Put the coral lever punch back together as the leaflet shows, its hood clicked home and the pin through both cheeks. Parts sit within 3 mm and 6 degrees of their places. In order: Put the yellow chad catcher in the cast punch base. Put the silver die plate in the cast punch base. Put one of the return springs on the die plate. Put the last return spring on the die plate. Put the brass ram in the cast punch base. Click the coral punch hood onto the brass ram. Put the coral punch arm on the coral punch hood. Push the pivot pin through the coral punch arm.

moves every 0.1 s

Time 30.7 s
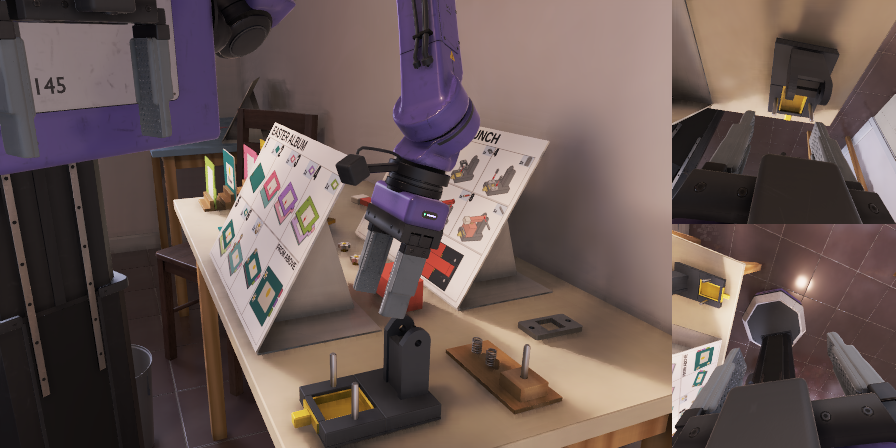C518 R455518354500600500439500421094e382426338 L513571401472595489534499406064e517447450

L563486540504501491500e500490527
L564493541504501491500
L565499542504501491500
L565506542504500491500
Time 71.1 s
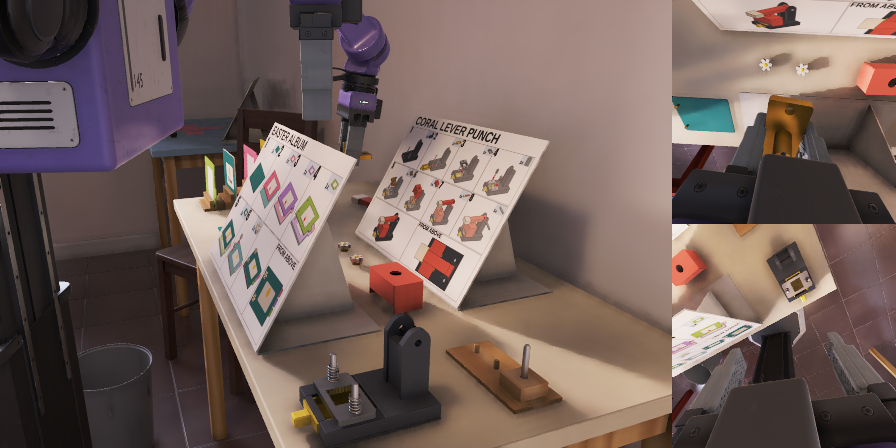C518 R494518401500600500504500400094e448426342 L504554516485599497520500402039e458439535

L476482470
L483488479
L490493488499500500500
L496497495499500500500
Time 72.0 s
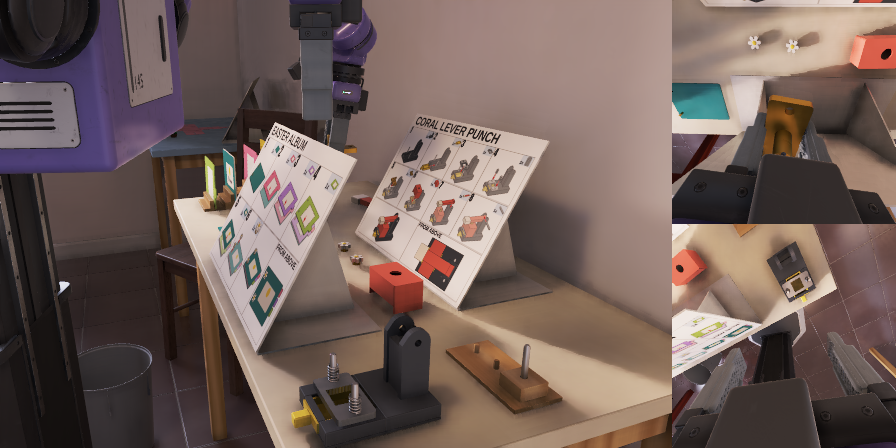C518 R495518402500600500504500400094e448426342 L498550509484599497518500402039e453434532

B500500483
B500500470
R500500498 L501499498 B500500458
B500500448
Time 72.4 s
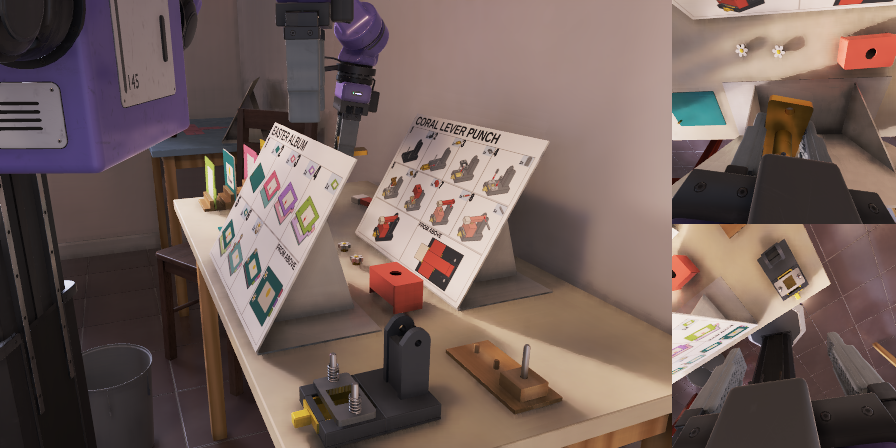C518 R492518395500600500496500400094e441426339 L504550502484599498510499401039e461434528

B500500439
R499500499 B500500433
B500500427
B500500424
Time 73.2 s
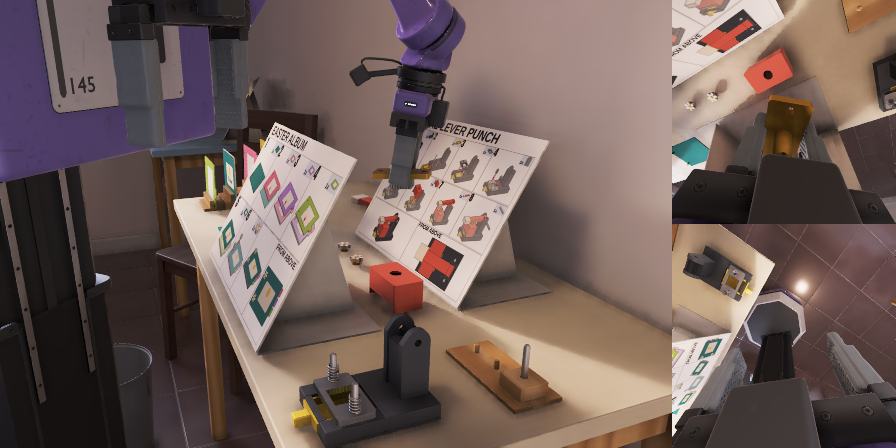C518 R469518364500600500454500411094e399426335 L524550455485599505468500405039e497434498

B500500438
B500500446
B500500456
B500500466
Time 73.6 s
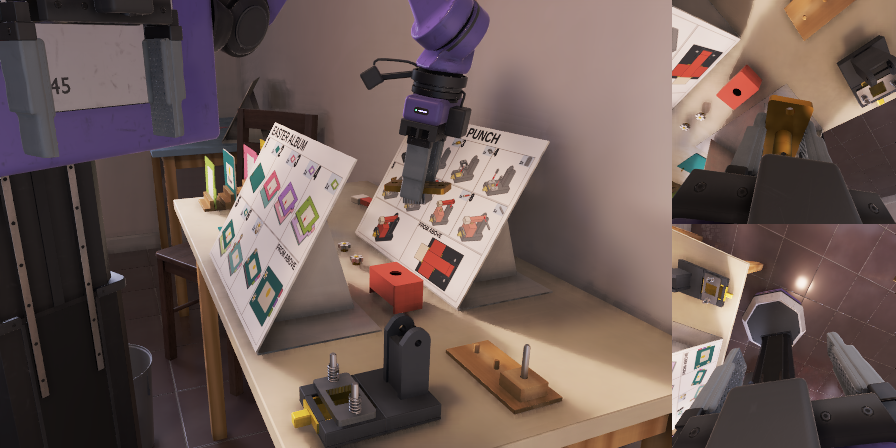C518 R456518355500600500440500420094e383426338 L527550436486599507453500412039e506434482

R501500501 B500500478
L500499501
L500499502
hold
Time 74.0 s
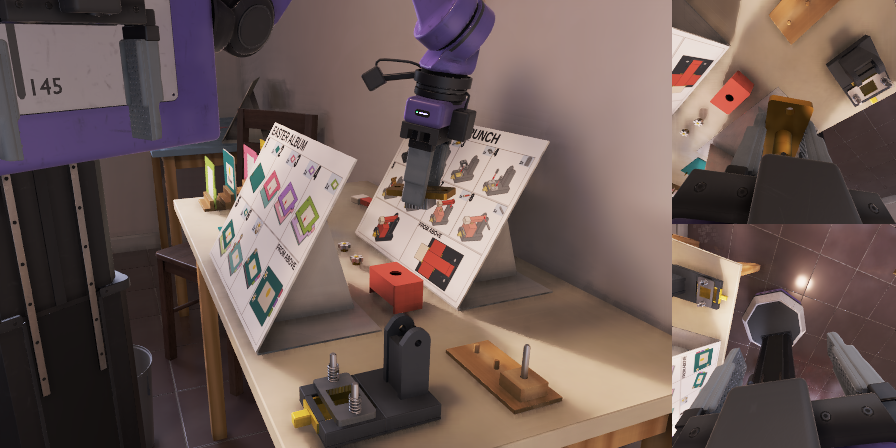C518 R454518353500600500437500422094e380426339 L527550431486599508449500414039e508434479

R500499501
hold
hold
hold
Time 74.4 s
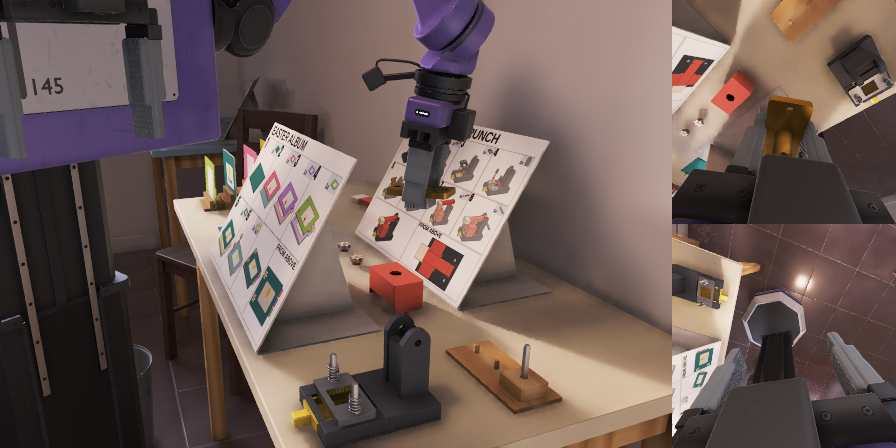C518 R454518353500600500437500422094e380426339 L527550432486599508449500414039e508434479

hold
L497490495500501500500
L492483488499504500500
L482483472500508500500
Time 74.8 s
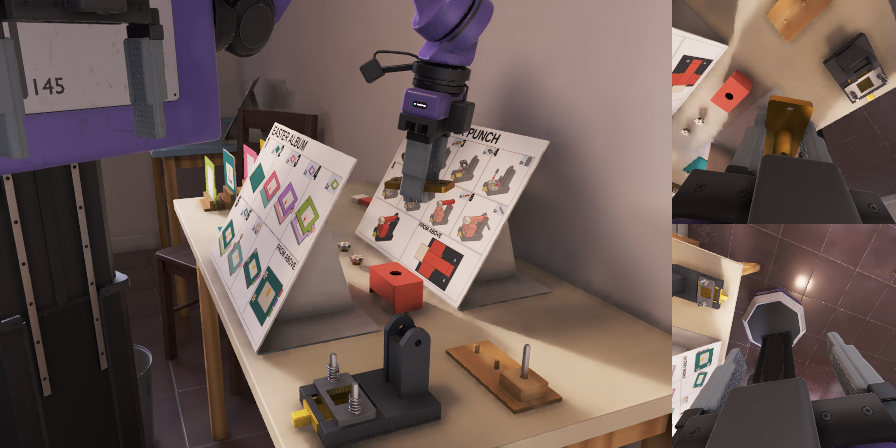C518 R454518354500600500437500422094e380426339 L525546429486599507447499415039e507433479

L472489457500512500500
L466496445501516500500e504499458
L465501441501519501500
L466515444501520501500
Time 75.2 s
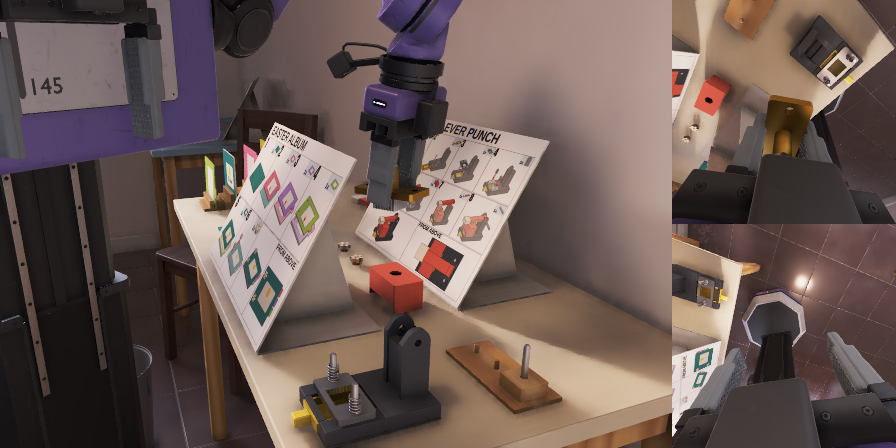C518 R454518353500600500437500422094e380426339 L514545411489599512431501427039e507432466

L469530451500521501500
L474546460500522501500
L478556467500522502500e514537441
L482562473500521502500e513543444
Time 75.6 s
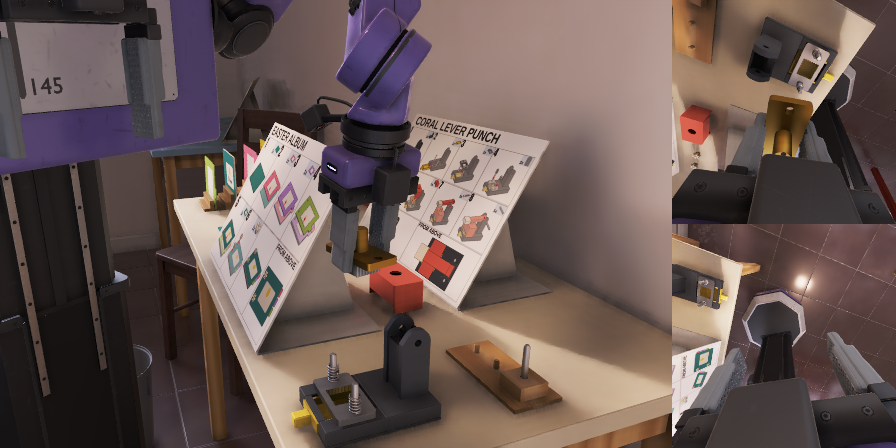C518 R454518353500600500437500422094e380426339 L505562397491598517415501448039e510441444

L485563477500519502500e510547449
L489558482500515501500e505544456
L491551487500511500500e502540465
L494538492500507500500
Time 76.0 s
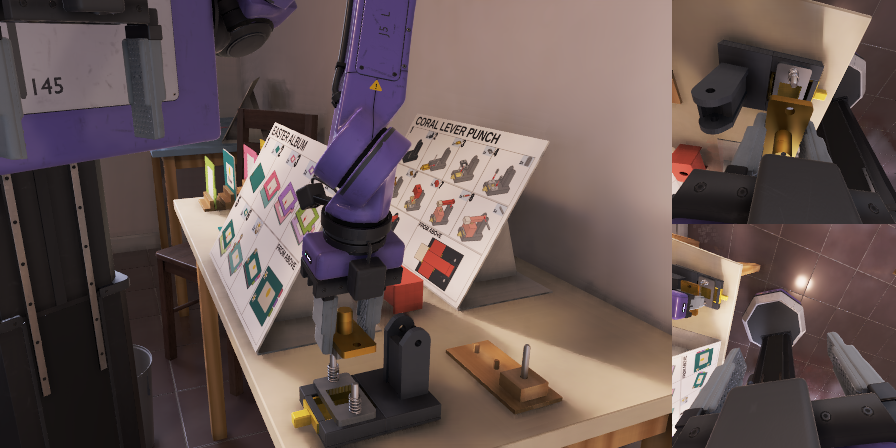C518 R454518353500600500437500422094e380426339 L501582391492598519407500464039e512456427

L497527496
L499514498
L500506500
hold
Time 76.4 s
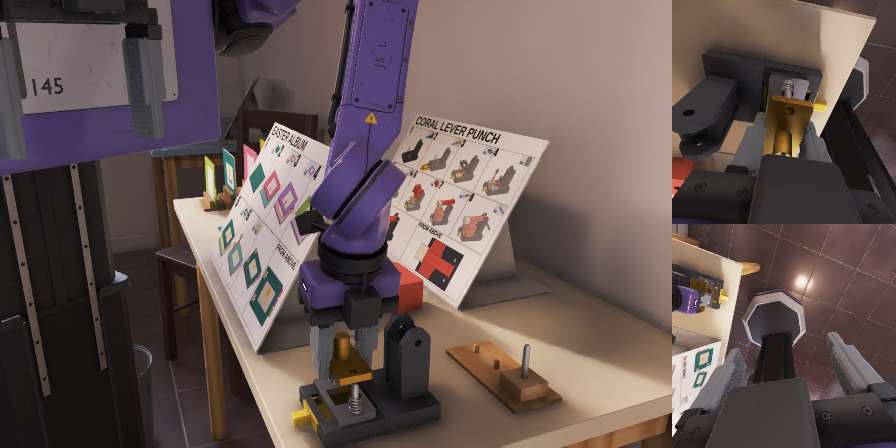C518 R454518353500600500437500422094e380426339 L500587390493598519406500466039e512462423

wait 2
L500499500
L501501500500499500500
L502504500500499499500
L501505501
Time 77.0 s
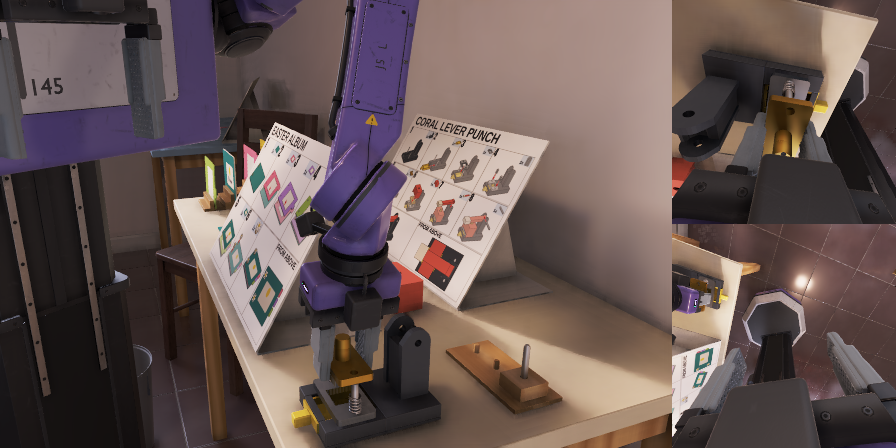C518 R454518353500600500437500422094e380426339 L501588390493598519406500465039e512462423

L500506501
L500505500
L500505500
L500504500
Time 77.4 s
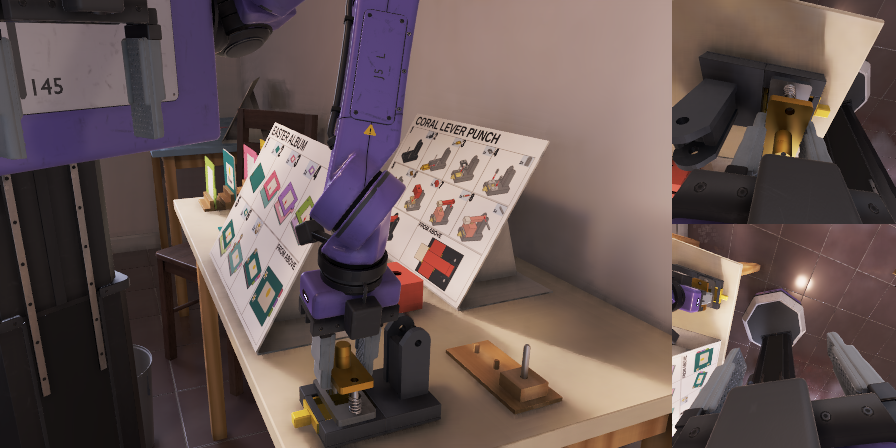C518 R454518353500600500437500422094e380426339 L501590391493598519406501465039e512464422

hold
hold
hold
L500503500
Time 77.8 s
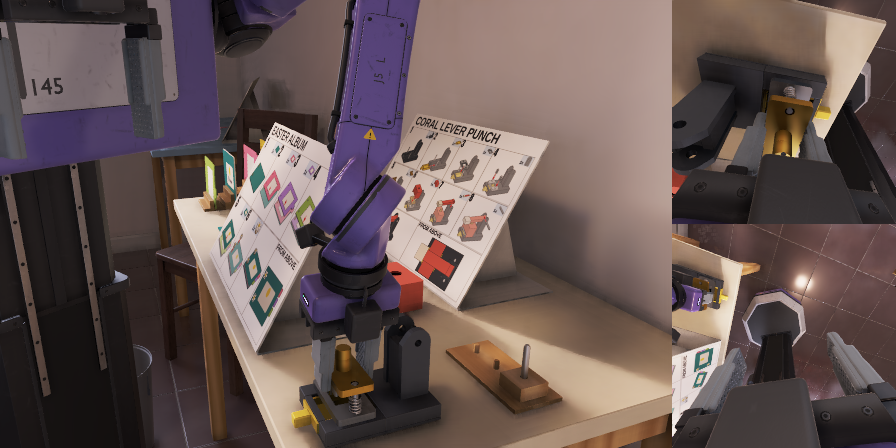C518 R454518353500600500437500422094e380426339 L501591390493598519406501465039e512464422

L500506500500499501514
L500506500500499501509
L500502501
L500493501
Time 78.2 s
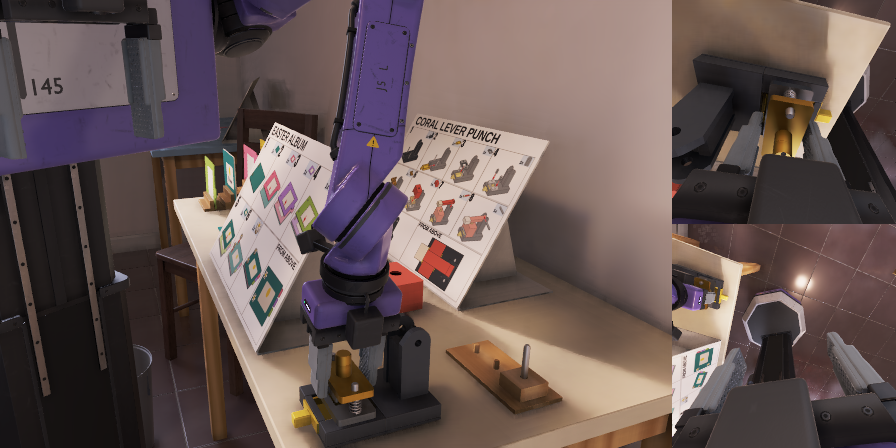C518 R454518353500600500437500422094e380426339 L501593391492598519407500464048e512466421

L500483500
L500475500
L500472500
L500475500
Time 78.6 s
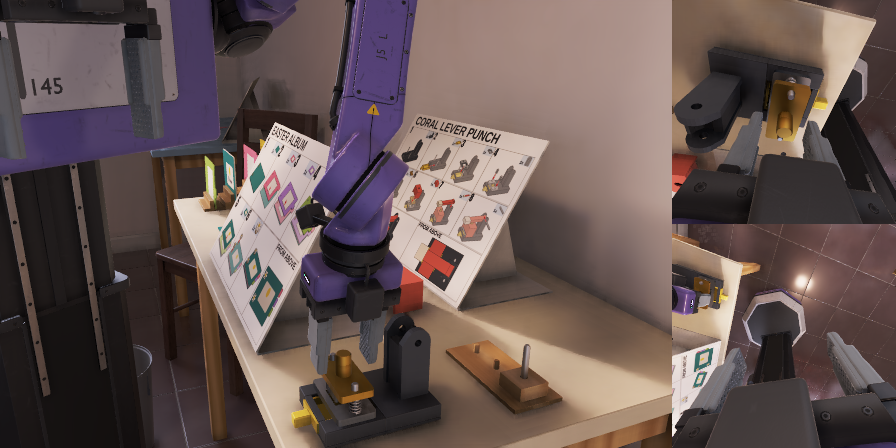C518 R454518353500600500437500422094e380426339 L501584391493598519407500464048e512460424

L499481500
L499489500
hold
hold
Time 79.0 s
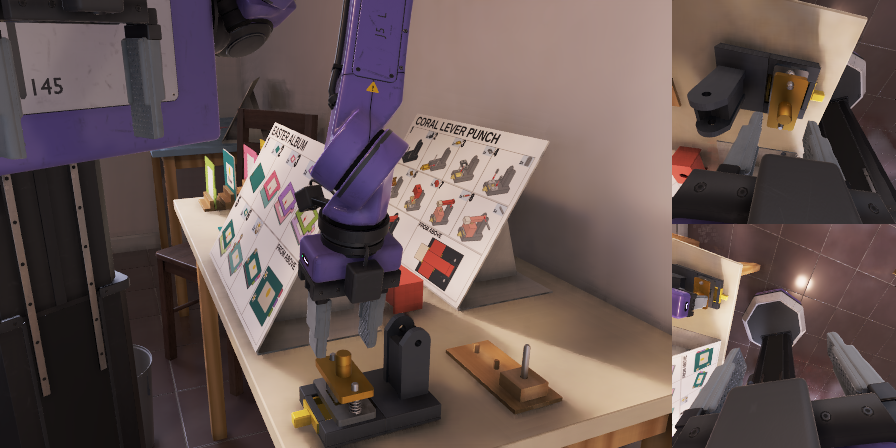C518 R454518353500600500437500422094e380426339 L501580390493598519407500464048e511457426

hold
L502489501500500500524e502494508
L505475504e502484517
L512458509e502473529
L519448515e502468540
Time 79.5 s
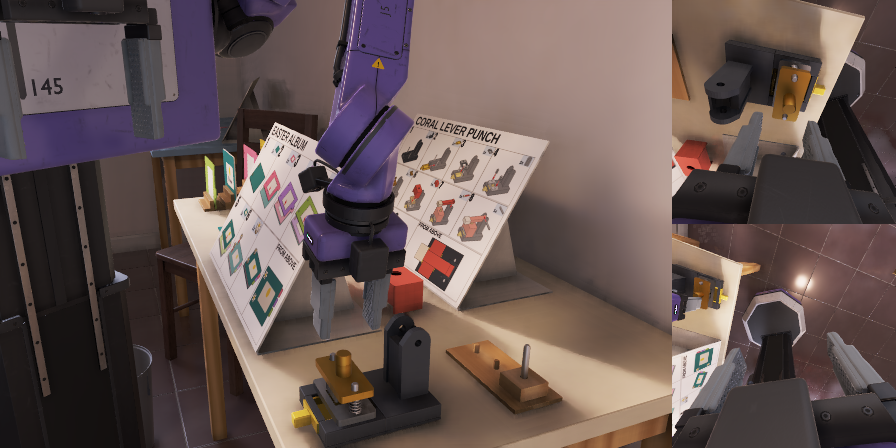C518 R454518353500600500437500422094e380426339 L503573392493598519407500464048e512452431

L531450524501500500500e505472548
L542459533e508479552
L549473542e510488553
L550483549501499500500e510493553
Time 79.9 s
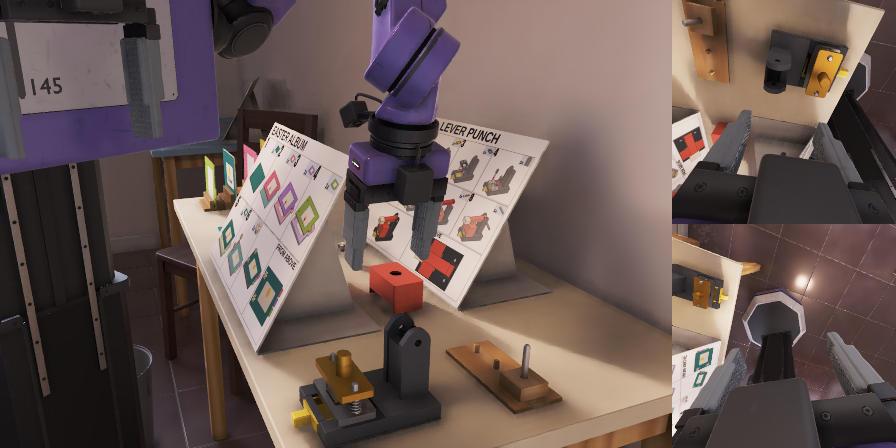C518 R454518353500600500437500422094e380426339 L516558402493598519407500464072e515443449

L546491555e509497553
L540495560e505498553
L529498566e500498554
L518500570e494497556
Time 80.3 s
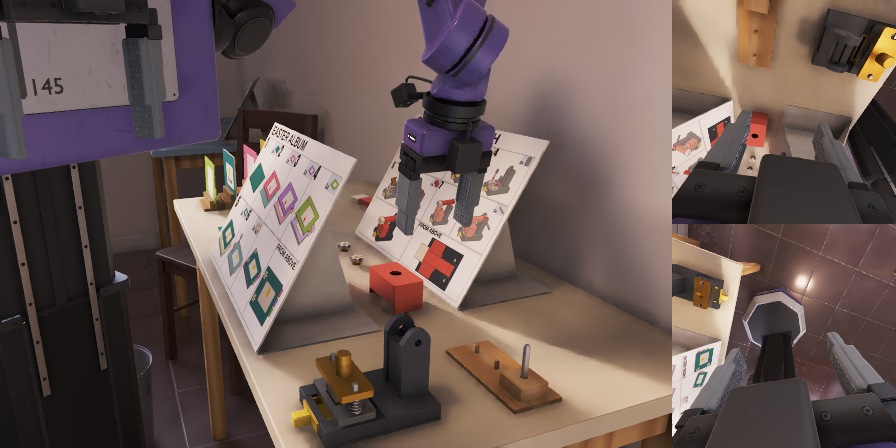C518 R454518353500600500437500422094e380426339 L531555422492598518407500463072e517442469

L505503572e488496555
L495507573501499500500e483496552
L487514571e482498545
L482523566e485501536
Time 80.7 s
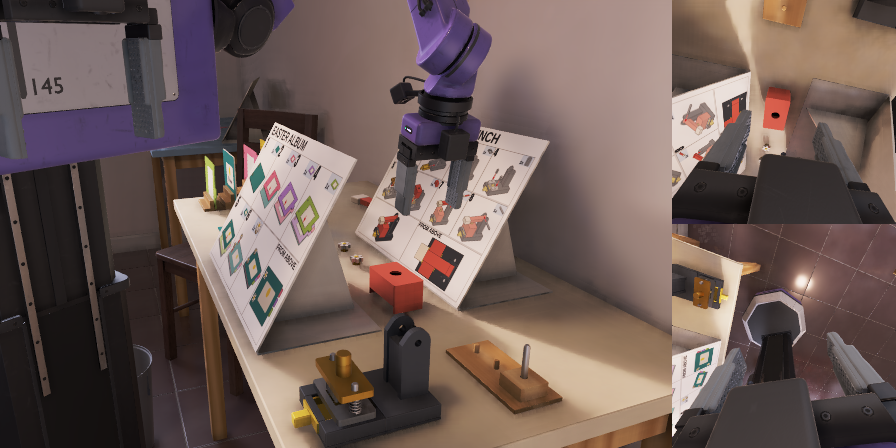C518 R454518353500600500437500422094e380426339 L531557447492598518407500462072e512441488

L482537556e498508520
L484548545e512517507
L488552532e522524498
L491549522e525528494
